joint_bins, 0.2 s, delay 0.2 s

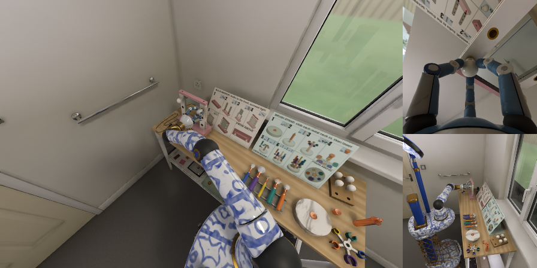R joints -49 78 21 51 63 -88 -153, 622 449 231, 95 -31 0, 30 94 -13, 28, tips 0 -21 146, 18 10 146, -20 12 146. Torso joints 568. Base. Head 22 50. Camera 11 180 809, 60 24 -76, 38 -93 0

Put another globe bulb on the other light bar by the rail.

131 128 137 129 122 126 215 23 128 128 128 128 128 128 128 128 128 128 128 128 128 128 128
